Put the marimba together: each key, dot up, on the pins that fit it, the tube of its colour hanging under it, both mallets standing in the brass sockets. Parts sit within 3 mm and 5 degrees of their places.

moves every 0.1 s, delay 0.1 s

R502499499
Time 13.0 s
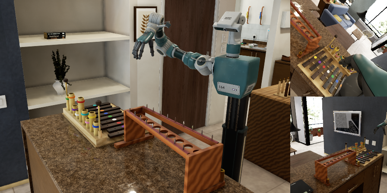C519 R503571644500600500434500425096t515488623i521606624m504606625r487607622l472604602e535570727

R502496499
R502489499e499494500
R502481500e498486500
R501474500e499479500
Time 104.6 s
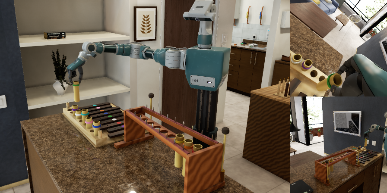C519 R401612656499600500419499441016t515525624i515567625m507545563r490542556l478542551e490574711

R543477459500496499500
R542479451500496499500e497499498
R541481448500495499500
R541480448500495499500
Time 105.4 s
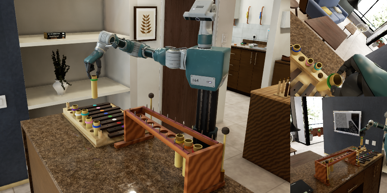C519 R433596622499600500426499432016t515525624i515567625m507545563r490542556l478542551e488571709

R541480449500495499500
R541480450500495500500
R542480450500496500500
R543481450500496500500
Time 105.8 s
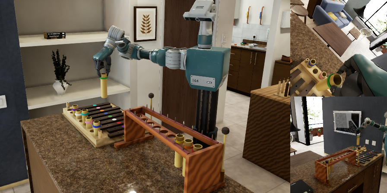C519 R451587599499600500431500427016t515525624i515567625m507545563r490542556l478542551e476572695

R543484450500495499500
R543487450500495499500e478496440
R544491450500495500500
R545494450500495500500
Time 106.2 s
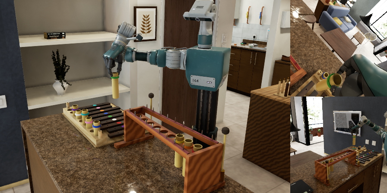C519 R468581578500600500436500423016t515525624i515567625m507545563r490542556l478542551e463572670

R546497451500495500500t500510498i501490498r500501499
R546498451499496500500t500508498i501491498
R546499451499496500500t500504499i501495499r500501500e503493439
R545500450500495500500m500500502r500500501l500500501e508492440
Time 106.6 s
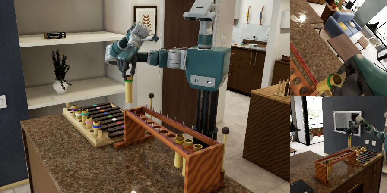C519 R487580558500600500441500419016t515525624i515567625m507545563r490543556l478542551e460569642

R545500451500495500500r500499502
R546500451499495500500m500499502l501499502
R546499451499496500500t501507499i501494499
R546499451499496500500t501508499i501493499l501500500
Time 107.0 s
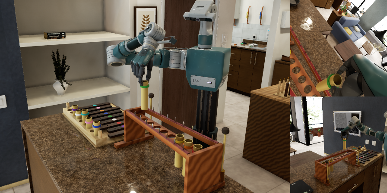C519 R502580539500600500446500416017t515524624i515567625m507545565r490542557l478541552e465566617

R545499451499495501500t501509498i501492498m500500499r500501499e529490451
R544501452499495501500t500510498i501490497l500501499
R540506457499496500500t501511498i502488497m500501498r500501498
R534515464499497500500t501512497i502488497l500500499
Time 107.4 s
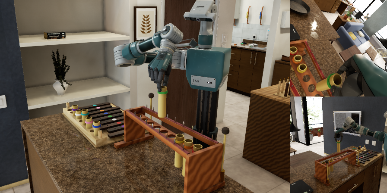C519 R523580517499600500452500412016t515525624i515567625m507544564r490543557l479542552e477562595

R522523477499498500500
R511528488
R504527496
R502522500t501508498i501492498
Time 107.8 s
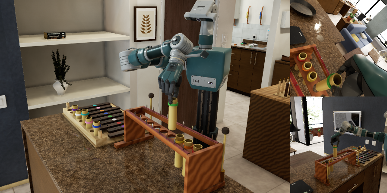C519 R530588508499600500454500411016t515525624i516567625m507545563r490543556l478541551e485566586

R502513501t500504499i500495499
Rt501505499m499500502r500500501l500500501
Rr500499502
Rm500499502l501499502
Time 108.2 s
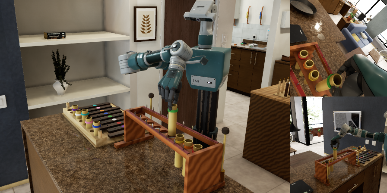C519 R530594508500600499454499411017t515524624i515567625m506545564r490543556l478541552e484570586

hold
R501502501
R501504501500499500500
R502505501
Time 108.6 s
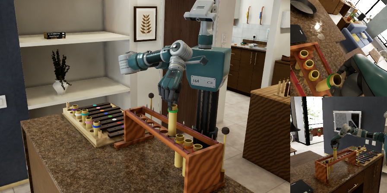C519 R530595508500600499454499411016t515524624i515567625m507544565r490542558l479540553e484570586

R502505501
R502505501
R502505501
R502503501
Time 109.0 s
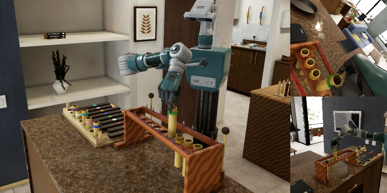C519 R530597508500600499455499411016t516524624i515567625m507544565r490542558l479540553e484571587

hold
hold
R502509500
R502520500e498509501
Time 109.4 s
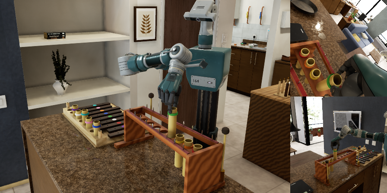C519 R530598508500600499455499411016t515524624i515567625m507544565r490542558l479540553e483572587

R501532501e497513503
R501537501
R501538501500501501500
R502534500
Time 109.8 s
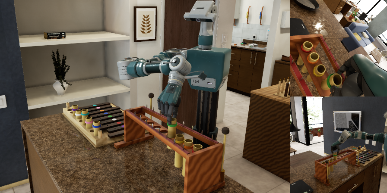C519 R530611508500600499455499411016t516524624i515567625m507544565r490542558l479540553e482577588

R502527500
R502519501t500504499i501496499m500500501
R501510501t500501500i500499500
Rt500499500i500501500m500500499
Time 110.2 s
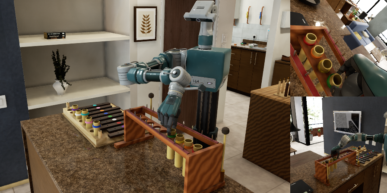C519 R530621508499600499454499411016t515524624i515567625m507544565r490542558l479540553e482583588

Rt500499500i500501500m500500499
Rt500498500i500502500
Rt500497500i500502500
Rt500497500i500503500
Rt500498500i500504500m500500503r500500502l500500502
Rt500500501m500500506r500498503
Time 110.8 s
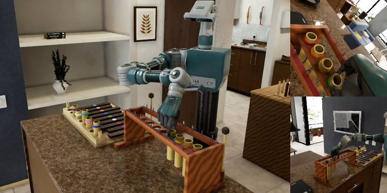C519 R530622508499600499454499411022t515520624i515571626m507544565r490542558l479540553e482584589

Rm500500506r500497504
Rt500501500m499500506r500498504l500500502
Rr500500502
Rr500500502
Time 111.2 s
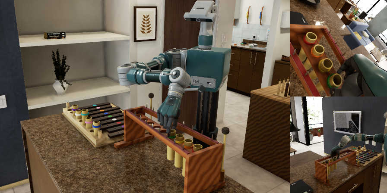C519 R530622508499600499454499411023t515521625i515574626m506544572r490539563l478540556e482584589

Rm500500501r500500502l500500502
Rt500499500
R502497501m500500501
R502487501r500501501l501499502
R501474501
R499462502500500499500l500499501e500480499
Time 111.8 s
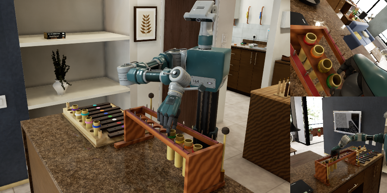C519 R530620508499600499454499411023t515520624i515574626m506543574r491539565l479540558e482583588

R495458505t500497500i500502500e496477503
R478468517500502500500e483482518
R460485529501503500500
R447493537501504500500
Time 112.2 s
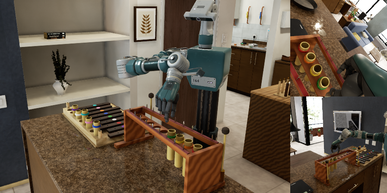C519 R527606510500600499454499411026t515518624i515575626m506543574r491540566l478539560e480575591

R445499539500503500500
R447500539500503500500
R448500538501503500500e476502557
R448499537501504500500e481500557
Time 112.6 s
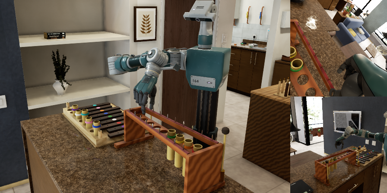C519 R504604526500600499449500414027t515517624i515576626m506543574r491540566l478539560e467577612

R447499537501504500500e485501558
R447499538500504500500e490502557
R447500538500504500500e494500556
R446500538500504501500e498499554
